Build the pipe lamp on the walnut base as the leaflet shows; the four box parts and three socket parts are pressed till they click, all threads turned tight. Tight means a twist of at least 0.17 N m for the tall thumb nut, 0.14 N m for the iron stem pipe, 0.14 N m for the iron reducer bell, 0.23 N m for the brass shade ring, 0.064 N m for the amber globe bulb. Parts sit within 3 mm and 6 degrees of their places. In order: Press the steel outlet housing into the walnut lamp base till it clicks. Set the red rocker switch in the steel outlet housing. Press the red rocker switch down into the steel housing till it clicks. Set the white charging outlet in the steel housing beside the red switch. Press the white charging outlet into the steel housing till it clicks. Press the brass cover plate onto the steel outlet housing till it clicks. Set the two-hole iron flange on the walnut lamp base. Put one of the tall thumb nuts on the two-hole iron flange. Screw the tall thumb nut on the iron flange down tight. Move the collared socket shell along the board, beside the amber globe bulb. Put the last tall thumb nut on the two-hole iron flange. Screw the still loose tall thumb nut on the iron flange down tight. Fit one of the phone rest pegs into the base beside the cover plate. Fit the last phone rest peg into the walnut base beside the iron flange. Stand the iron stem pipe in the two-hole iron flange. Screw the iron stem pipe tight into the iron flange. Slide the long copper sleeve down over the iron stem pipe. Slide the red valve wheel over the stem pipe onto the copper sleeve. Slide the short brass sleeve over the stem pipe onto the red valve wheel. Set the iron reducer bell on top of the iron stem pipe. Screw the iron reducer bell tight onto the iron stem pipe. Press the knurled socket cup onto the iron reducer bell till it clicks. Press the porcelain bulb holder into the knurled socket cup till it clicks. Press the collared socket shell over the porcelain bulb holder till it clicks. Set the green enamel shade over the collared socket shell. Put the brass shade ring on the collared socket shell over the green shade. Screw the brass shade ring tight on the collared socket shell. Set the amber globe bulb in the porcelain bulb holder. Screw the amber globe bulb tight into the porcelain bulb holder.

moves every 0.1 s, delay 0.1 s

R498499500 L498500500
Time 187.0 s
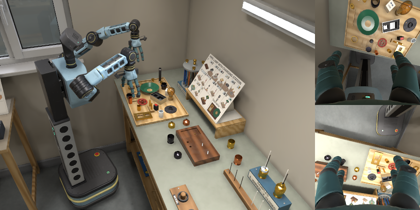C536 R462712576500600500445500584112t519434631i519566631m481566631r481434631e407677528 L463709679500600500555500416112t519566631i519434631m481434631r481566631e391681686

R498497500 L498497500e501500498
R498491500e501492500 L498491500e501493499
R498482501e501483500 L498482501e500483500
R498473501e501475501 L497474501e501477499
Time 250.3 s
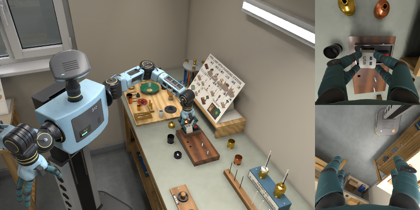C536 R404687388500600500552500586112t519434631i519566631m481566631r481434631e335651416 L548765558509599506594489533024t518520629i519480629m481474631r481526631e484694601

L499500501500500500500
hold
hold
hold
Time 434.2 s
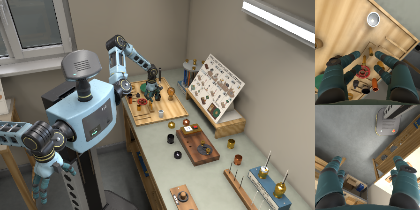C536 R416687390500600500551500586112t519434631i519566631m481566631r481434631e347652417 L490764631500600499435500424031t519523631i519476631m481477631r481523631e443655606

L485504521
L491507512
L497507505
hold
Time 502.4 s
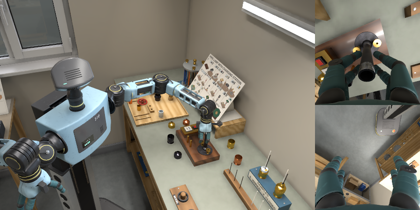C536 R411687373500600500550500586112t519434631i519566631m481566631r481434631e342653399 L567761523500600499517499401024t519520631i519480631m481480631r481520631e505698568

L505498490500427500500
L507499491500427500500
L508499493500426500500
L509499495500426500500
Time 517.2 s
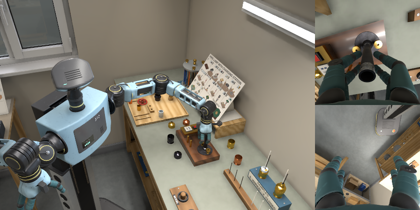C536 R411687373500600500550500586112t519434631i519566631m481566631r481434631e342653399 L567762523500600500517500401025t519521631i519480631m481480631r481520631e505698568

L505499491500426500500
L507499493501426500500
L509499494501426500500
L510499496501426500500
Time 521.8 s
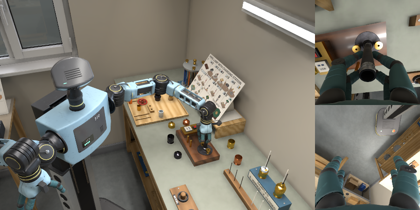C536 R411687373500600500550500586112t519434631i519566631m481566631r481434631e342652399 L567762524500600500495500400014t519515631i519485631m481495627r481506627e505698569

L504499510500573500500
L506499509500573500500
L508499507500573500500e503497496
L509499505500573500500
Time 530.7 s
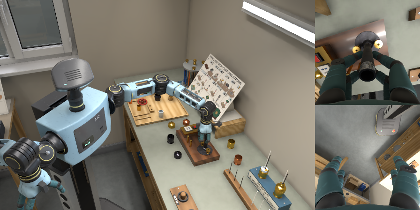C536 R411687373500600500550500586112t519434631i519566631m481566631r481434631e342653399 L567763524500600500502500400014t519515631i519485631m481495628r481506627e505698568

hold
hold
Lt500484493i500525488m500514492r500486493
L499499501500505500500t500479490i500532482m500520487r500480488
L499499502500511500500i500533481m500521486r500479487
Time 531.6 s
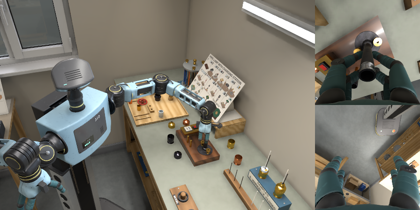C536 R411687373500600500550500586112t519434631i519566631m481566631r481434631e342653399 L567763525499600501480500402014t519515630i519485631m481495627r481506627e505698568

L500499503499520500500
L500499503500519500500
L500499502500515499500
hold
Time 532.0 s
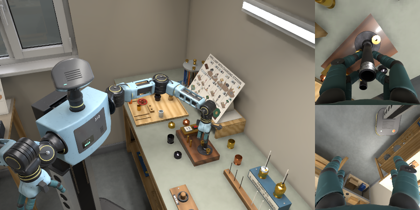C536 R411687373500600500550500586112t519434631i519566631m481566631r481434631e342653399 L567763526499600500459500409014t519515630i519485631m481495627r481506627e505698569

hold
hold
hold
L499498500500502500500
L500498501500508500500
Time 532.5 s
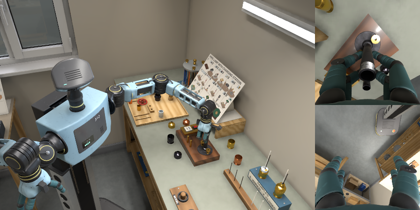C536 R411687373500600500550500586112t519434631i519566631m481566631r481434631e342653399 L567763526500600500454500411014t519515630i519485631m481495627r481506627e505698569

L500498502500514500500
L501499502500518500500
L501499503500520500500
L501499502500520500500
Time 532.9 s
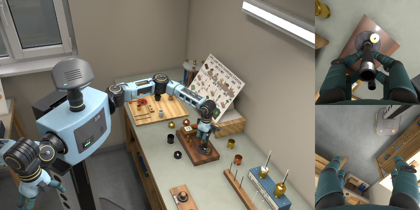C536 R411687373500600500550500586112t519434631i519566631m481566631r481434631e342653399 L568763527500600500439500421014t519515630i519485631m481495627r481506627e505698569

L501498502500520500500
L502498502500520500500
L502498502500518500500
hold
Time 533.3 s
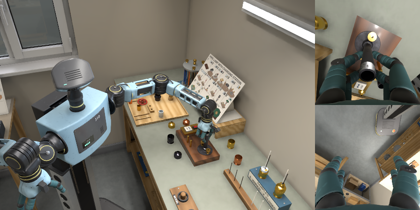C536 R411687373500600500550500586112t519434631i519566631m481566631r481434631e342653399 L568763527500600501424500434014t519515630i519485631m481495627r481506627e505698569

hold
hold
hold
L499499500499501500500
L500499500499505500500
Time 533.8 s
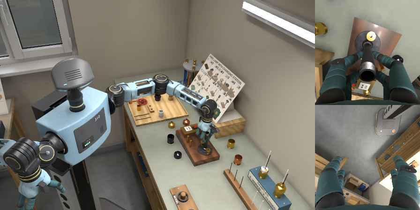C536 R411687373500600500550500586112t519434631i519566631m481566631r481434631e342653399 L569763528500600501420500440014t519515630i519485631m481495627r481506627e505698569

L501498501500512500500
L501498501500517500500
L502498501500519500500
L502499501500520500500
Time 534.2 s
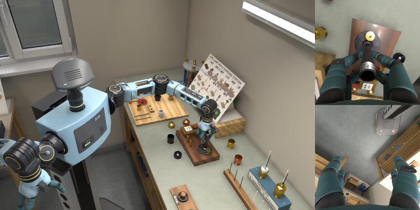C536 R411687373500600500550500586112t519434631i519566631m481566631r481434631e342653399 L569763528499600501414500449014t519515630i519485631m481495627r481506627e505699568

L502498501500520499500
L502498501500520499500
L502499501499519500500
L501499500499514500500
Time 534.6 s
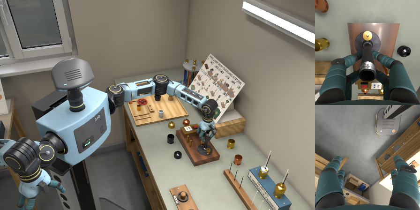C536 R411687373500600500550500586112t519434631i519566631m481566631r481434631e342653399 L570763528500600501404500472014t519515630i519485631m481495627r481506627e505699568

L500498500500508500500
hold
L499498500500501500500
hold
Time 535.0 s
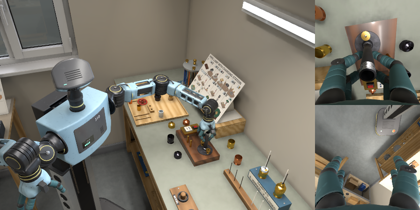C536 R411687373500600500550500586112t519434631i519566631m481566631r481434631e342653399 L571763529500600501402500482014t519515630i519485631m481495627r481506627e505699568

hold
L499498500500502500500
L500498500500508500500
L501498500500514500500
L502498500500518500500i501533481e501496497
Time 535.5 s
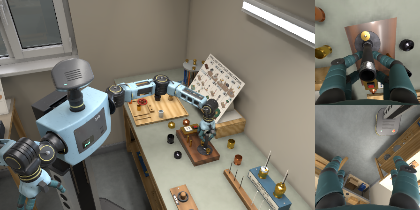C536 R411687373500600500550500586112t519434631i519566631m481566631r481434631e342653399 L571763529500600501401500485014t519515630i519485631m481495627r481506627e506699567

L502498500500519500500i501533481
L502498500500520500500i501533481
L502498499499520500500i501533481
L502498499499520500500i501533481
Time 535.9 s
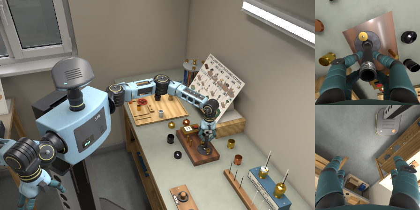C536 R411687373500600500550500586112t519434631i519566631m481566631r481434631e342653399 L572763529500600501400500506013t519515630i519485631m481495627r481506627e506698566

L502498499500517500500i501533481
L501498499500511500500i501533481
Li501533481
Li501533481
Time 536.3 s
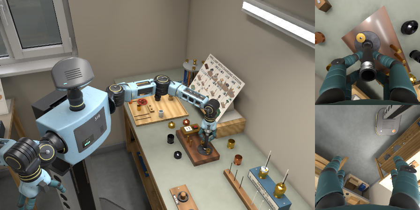C536 R411687373500600500550500586112t519434631i519566631m481566631r481434631e342653399 L573763528500600501403500526013t519515630i519485631m481495627r481506627e507698565

Li501533481
Li501533481
Li502533481
L499498500500505500500i502533481
L500498499500511500500i502533481
L501498499500512500500i502533481
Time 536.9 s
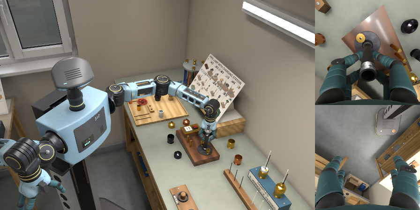C536 R411687373500600500550500586112t519434631i519566631m481566631r481434631e342653399 L573763528500600501404500528013t519515630i519485631m481495627r481506627e507698565

Li502533481
Li502533481
Li502533481
Li502533481
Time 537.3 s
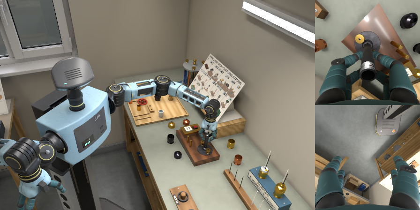C536 R411687373500600500550500586112t519434631i519566631m481566631r481434631e342653399 L573763528500600501407500538013t519515630i519486631m481495627r481506627e507698565

Li502533481
L498498500500499500500t500487495i501521490m500513493r500487493
L498498500500496500500t500498499i500504499m500502499r500498499
L497498500500488500500t500502500i500498500m500498500r500502500
L494499501499475500500t500503500i500496500m500496500r500504500
L492499501500460499500t500503500i500496500m500496500r500504500
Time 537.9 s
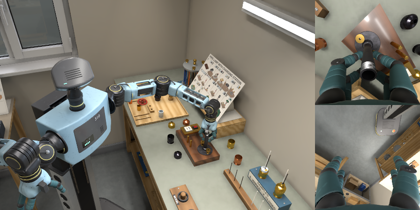C536 R411687373500600500550500586112t519434631i519566631m481566631r481434631e342653399 L573763528500600501406500533017t519517631i519484631m481494628r481507628e507698565

L489499500500447499500
L489499499500438500500t500501500m500494501r500505501
L489499497500434500500i500499500m500492502r500507502
L489499495500432500500i500499500m500492503r500508503
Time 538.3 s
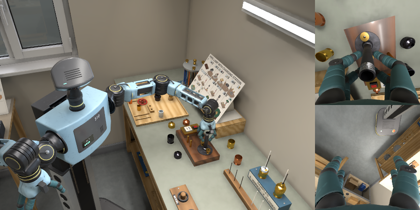C536 R411687373500600500550500586112t519434631i519566631m481566631r481434631e342653399 L571762528500600501402500481023t519520631i519481631m481490628r481511628e505698567

L490499493500432500500t500501500m500493502r500507502
L492499492500432499500e500497501
L494499491500432499500m500497501r500503501
L496499491500436499500
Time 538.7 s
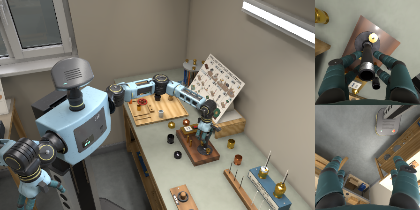C536 R411687373500600500550500586112t519434631i519566631m481566631r481434631e342653399 L567762526500600501451501413025t519521631i519480631m481481630r481519630e505698569

L497500492500445500500
L498499494500459500500
L499499496500476500500
L499499498
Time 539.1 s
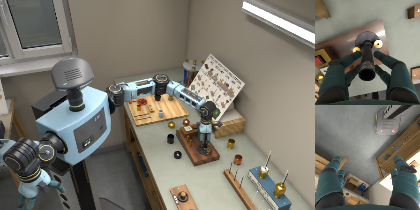C536 R411687373500600500550500586112t519434631i519566631m481566631r481434631e342653399 L567762523500600501505501400025t519521631i519480631m481480631r481520631e505698568

hold
hold
hold
Lt500495500i500505500m500505500r500495500
L499499501499501500500
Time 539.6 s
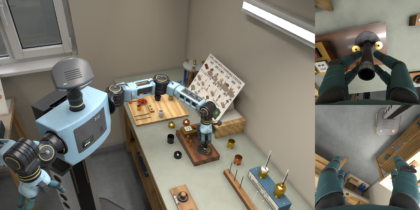C536 R411687373500600500550500586112t519434631i519566631m481566631r481434631e342653399 L567762523500600501515501401025t519521631i519480631m481480631r481520631e506698567

L498499501i500505500m500505500r500495500
L498499501500502500500t499500500i500500499m500505500r500495500
Lt500496499i500507498m500506498r500494498
L499500500500502500500t500490496i500516494m500513494r500487494
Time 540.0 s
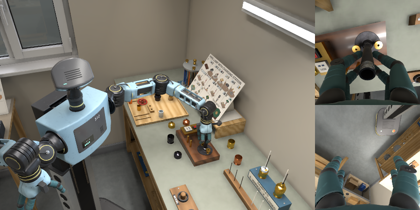C536 R411687373500600500550500586112t519434631i519566631m481566631r481434631e342653399 L567762523500600500513500401020t519518631i519482631m481486631r481514631e505698568

L499500500500502500500t500488495i500519493m500515493r500485493
L499499501500503500500t500493498i500511496m500505498r500495498
L499499501500504500500t500494498r500500501
hold
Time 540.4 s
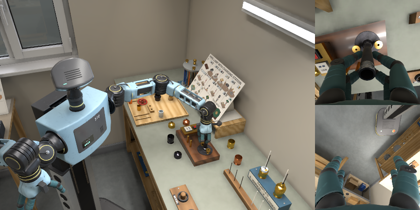C536 R411687373500600500550500586112t519434631i519566631m481566631r481434631e342653399 L567762523500600500511500401016t519516630i519484631m481494628r481506627e505698568

Lm500501500r500499500
hold
hold
L499499500500502499500t500492497i500514495m500504498r500496498
L499499501500508500500t500491497i500515494m500506497r500494497
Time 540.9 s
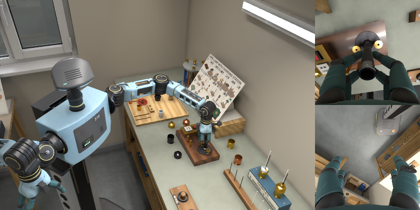C536 R411687373500600500550500586112t519434631i519566631m481566631r481434631e342653399 L567762523499600500508500400017t519516631i519483631m481493628r481507629e505698568

L499499503500514500500
L499499503500518500500i500516494
L500499504500520500500
L500499504500520500500
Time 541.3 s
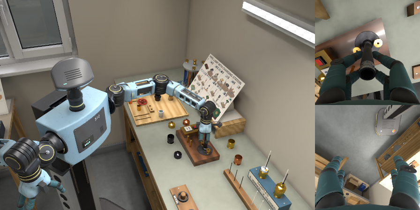C536 R411687373500600500550500586112t519434631i519566631m481566631r481434631e342653399 L566762524500600501493500400016t519516631i519484631m481494628r481507628e505698568

L500499504500520500500
L500499503500520500500
L500499503500518499500
hold
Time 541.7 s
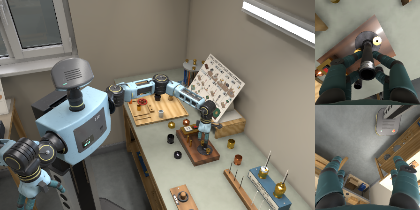C536 R411687373500600500550500586112t519434631i519566631m481566631r481434631e342653399 L567762525500600501468501405016t519516631i519484631m481494628r481507628e505698569

hold
L499499500500502500500
hold
hold
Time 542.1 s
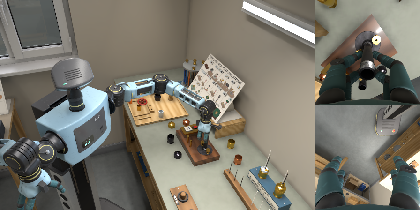C536 R411687373500600500550500586112t519434631i519566631m481566631r481434631e342653399 L567762525500600501463501407016t519516631i519484631m481494628r481507628e505698569

hold
L500499501500505500500
L500499502500511500500
L500499502499516500500
L501499503499519500500
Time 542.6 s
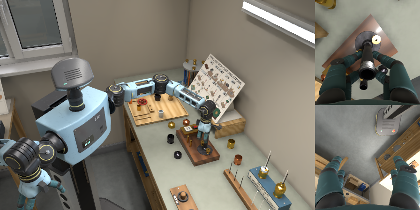C536 R411687373500600500550500586112t519434631i519566631m481566631r481434631e342653399 L567762526500600501457501410016t519516631i519484631m481494628r481507628e505698569

L501499503500520500500
L501499503500520500500
L501499502500519500500
L501499502500519500500
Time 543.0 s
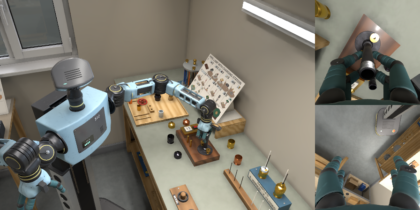C536 R411687373500600500550500586112t519434631i519566631m481566631r481434631e342653399 L567762527500600500440500420016t519516631i519484631m481494628r481507628e505698569

L501499501500514500500
Lt500490496i499516493m500506497r500494497
Lt500491496i499515494m500505497r500495497
L499499500500501499500t500489495i499518492m500508496r500492496
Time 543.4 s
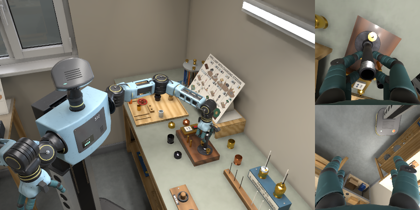C536 R411687373500600500550500586112t519434631i519566631m481566631r481434631e342653399 L568762527500600500427500432016t519516631i519484631m481494628r481506628e505699569

Lt500486494i499522490m500511494r500489494
Lt500484493i499525488m500514492r500486492
Lt500483492i499528485m500516490r500483490
L500499500500503500500t500480490i499532482m500520487r500480487
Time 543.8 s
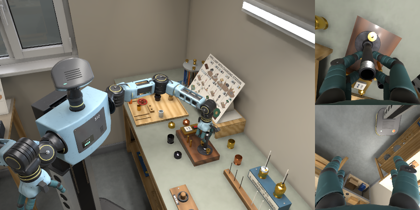C536 R411687373500600500550500586112t519434631i519566631m481566631r481434631e342653399 L568762527500600501427501432015t519515630i519484631m481495627r481506627e504699569

L501499501500511500500i499532482
L502498501500518500500t500480491
L503498501500523500500
L503499501499525500500e503497497
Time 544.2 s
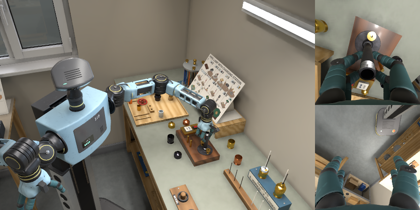C536 R411687373500600500550500586112t519434631i519566631m481566631r481434631e342653399 L568762528500600501419501442014t519515630i519485631m481495627r481505627e505699569

L503499501499525500500
L503498501499522500500
L502498500500515500500
hold
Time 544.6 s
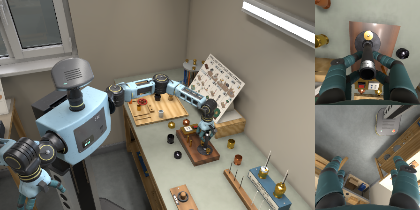C536 R411687373500600500550500586112t519434631i519566631m481566631r481434631e342653399 L570763529500600500406500465014t519515630i519485631m481495627r481505627e505698568

hold
hold
hold
L499498499500503500500
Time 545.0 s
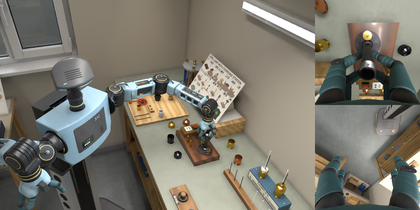C536 R411687373500600500550500586112t519434631i519566631m481566631r481434631e342653399 L570763529500600500405500469014t519515630i519485631m481495627r481505627e505698568

L500498499500508500500
L501498499500514500500
L502498499500518500500
L502498499500520500500
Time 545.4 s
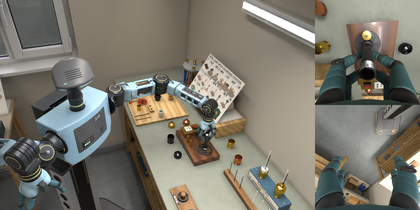C536 R411687373500600500550500586112t519434631i519566631m481566631r481434631e342653399 L570763529500600500402500479014t519515630i519485631m481495627r481505627e505698568

L502498499500520500500i499531482
L502499499499520500500
L502499499499520500500
L502498499500518500500
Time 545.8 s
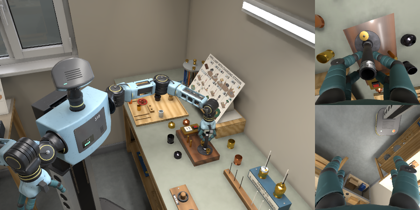C536 R411687373500600500550500586112t519434631i519566631m481566631r481434631e342653399 L571763529500600500400500498014t519515630i519485631m481495627r481505627e506698567

L501498499500512499500i499531482
Li499531483
Li499531483
L498498498500501500500i499530483
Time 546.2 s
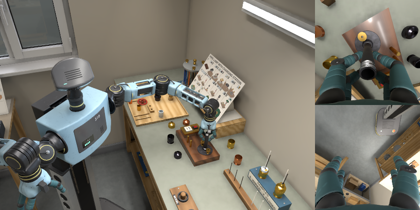C536 R411687373500600500550500586112t519434631i519566631m481566631r481434631e342653399 L572763529501600500401500514014t519515630i519485630m481495627r481505627e506698567

Li499530483
Li499531483
L499498498500506500500i499531483
L501498498500513500500i499531483
L502498498500519500500i498531483
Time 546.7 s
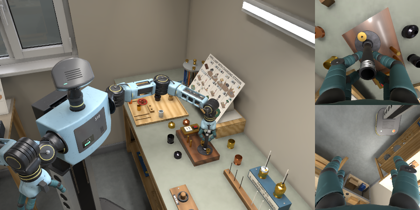C536 R411687373500600500550500586112t519434631i519566631m481566631r481434631e342653399 L572763529501600500401500516014t519515630i519485631m481495627r481505627e506698567

L502498498500521500500i498531483
L501498498500516500500i498531483
L500498498500510500500i498530483
Li498530483
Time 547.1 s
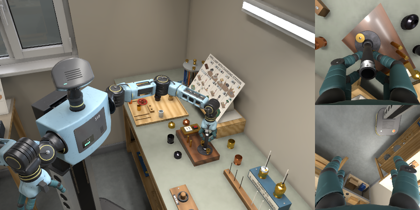C536 R411687373500600500550500586112t519434631i519566631m481566631r481434631e342653399 L574763529501600500407500537014t519515630i519485631m481495627r481505627e507699565

Li498530483
Li498530483
Li498530483
L498498499500499500500t500488495i499520491m500512493r500488493
L497498499500496500500t500498499i500503499m500502499r500498499
